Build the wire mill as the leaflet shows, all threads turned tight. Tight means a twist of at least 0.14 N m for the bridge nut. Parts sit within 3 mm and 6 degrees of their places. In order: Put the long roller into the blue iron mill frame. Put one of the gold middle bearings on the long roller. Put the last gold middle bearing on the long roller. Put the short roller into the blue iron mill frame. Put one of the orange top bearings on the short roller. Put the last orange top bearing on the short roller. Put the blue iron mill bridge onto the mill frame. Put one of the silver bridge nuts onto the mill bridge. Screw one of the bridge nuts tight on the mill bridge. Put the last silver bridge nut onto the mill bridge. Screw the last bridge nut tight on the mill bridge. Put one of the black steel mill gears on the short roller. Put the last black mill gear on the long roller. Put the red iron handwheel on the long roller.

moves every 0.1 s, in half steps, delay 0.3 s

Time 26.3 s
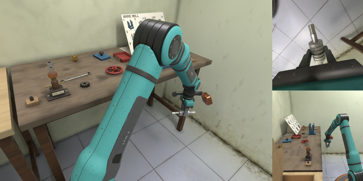C534 R589671451500600500481500598042

R471300531502456500500
R467300535
R463304541
R459306543
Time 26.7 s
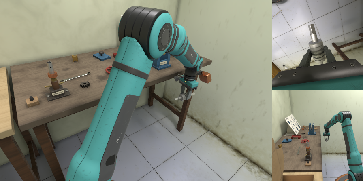C534 R585640455500600500449500586042

R453308549
R447312557
R439318565
R432326573
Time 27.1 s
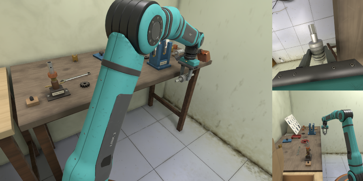C534 R579610462500600501443500582042

R424332580
R418340586
R414350592
R410366596
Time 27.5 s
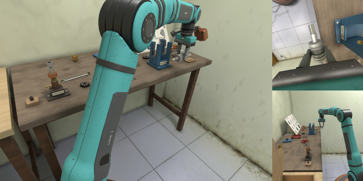C534 R570582472500600501443500582042

R410412596500500500500
R416466590
R435524565
R459560541
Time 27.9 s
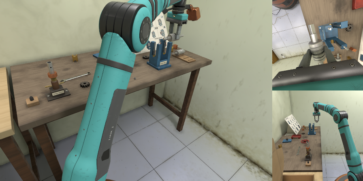C534 R556560487500600501443500582042

R480570516
R492562504
R498538498
R498516496
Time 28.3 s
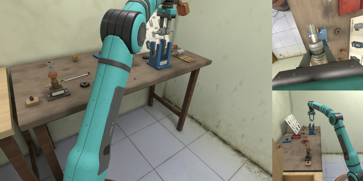C534 R546564498500600500443500582042

hold
hold
hold
hold
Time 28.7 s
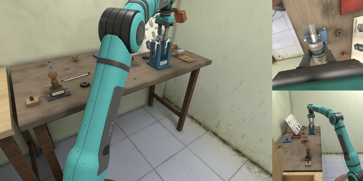C534 R546571498500600500443500582042

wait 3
R498490498
hold
hold
R500496498
R500504498500498500500
R500514500
R500526498
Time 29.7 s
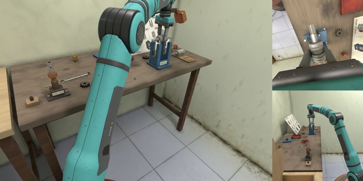C534 R546571499500600500443500582042

R498540498
R498552496
R498562498
R498570498
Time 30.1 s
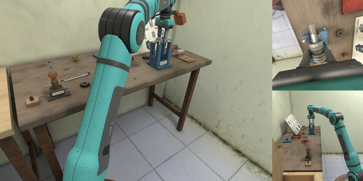C534 R546576499500600500442500581042

R498568498
R498560498
R498546496
R498534496
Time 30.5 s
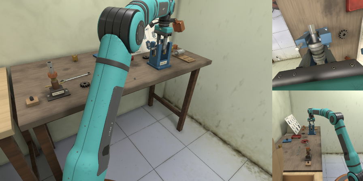C534 R546588499500600500442500581042

R498518496
hold
hold
hold
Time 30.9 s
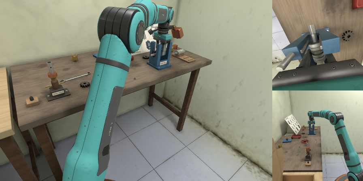C534 R546596499500600500442500582042

R498496498500500500514
hold
hold
R500500498
hold
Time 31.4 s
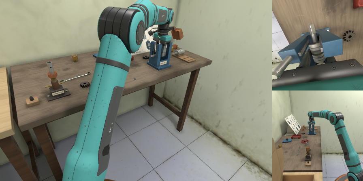C534 R546597499500600500442500582056

hold
hold
hold
R498468498
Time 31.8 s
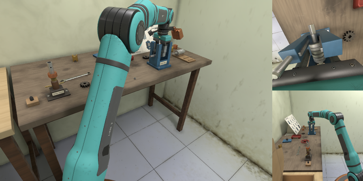C534 R546597499500600500442500582056

R498436498
R498396498
R496372496500498500500
R484356494
R468350489500496500488
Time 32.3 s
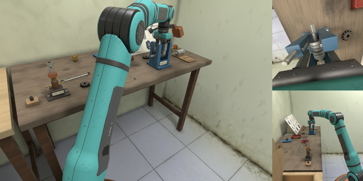C534 R546589499500600500442500582056

R440358479500496500500
R413374470500496500500
R385402462500496500500
R365428457500494500500
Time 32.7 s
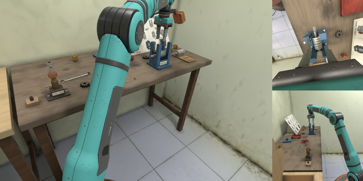C534 R542566498500600500441500581044

R353458451
R347480449500494500500
R345498449
R345510449500496500500
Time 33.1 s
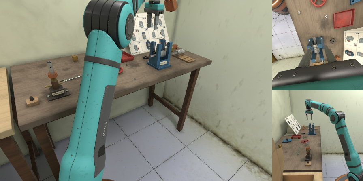C534 R522553491500600500439500579044

R347518451500496500500
R347526449500496502500
R349532451500496502500
R351540451500496502500
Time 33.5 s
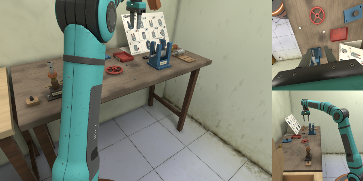C534 R498554484501600500437500578044

R363546455500496500500
R379556459500496500500
R407564468500496500500
R436566477500496502500
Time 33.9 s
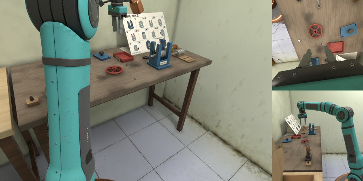C534 R474561476500600500435500576044

R464548487
R482526492
R494508496
hold
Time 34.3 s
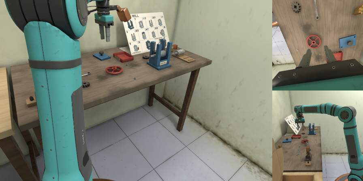C534 R461571472500600500434500575044

hold
hold
hold
hold
hold
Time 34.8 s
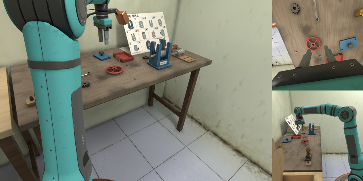C534 R461572472500600500434500575044

R500498500
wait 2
B501499500
B502495500
B505489500
B508482500
B511476500
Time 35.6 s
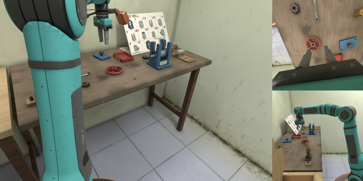C534 R461572472500600500434500575044

B513470500
B516464500
B519459499
B521454499
